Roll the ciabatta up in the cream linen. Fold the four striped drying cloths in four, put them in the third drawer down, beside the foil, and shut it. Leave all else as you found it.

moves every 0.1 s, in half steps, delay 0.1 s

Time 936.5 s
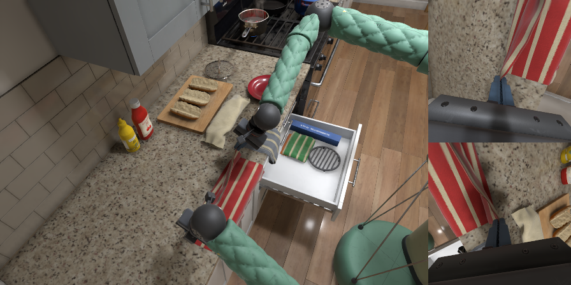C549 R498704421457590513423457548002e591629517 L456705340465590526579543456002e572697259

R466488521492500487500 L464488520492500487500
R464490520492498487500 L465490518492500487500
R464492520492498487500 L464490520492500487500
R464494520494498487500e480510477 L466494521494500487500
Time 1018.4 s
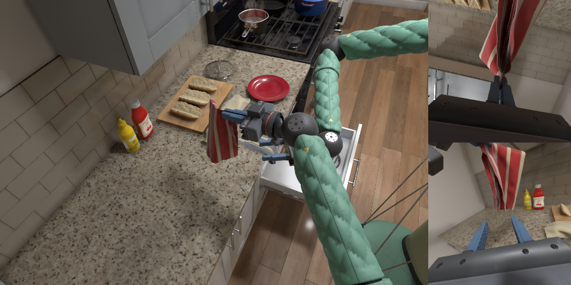C549 R518676393400500492492500600050e611663517 L491633394418517554445500417004e572646246

R494496500
R500498500500498500500
hold
hold
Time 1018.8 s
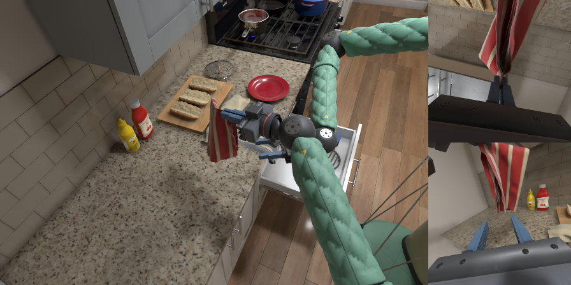C549 R516676394401500489489500599050e611662518 L491633395419518556443500418004e572646245

R503496499
hold
hold
hold
hold
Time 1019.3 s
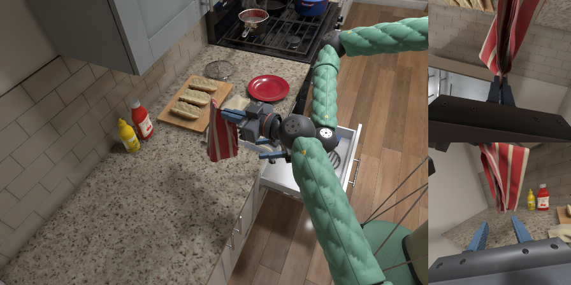C549 R516676394401500489489500599050e611662518 L491633395419518556443500418004e572646245

hold
hold
hold
hold
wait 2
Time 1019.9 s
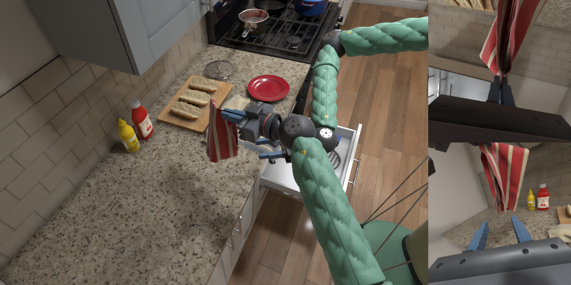C549 R516676394401500489489500599050e611662518 L491633395419518556443500418004e572646245

hold
hold
hold
R494498498
R486498498
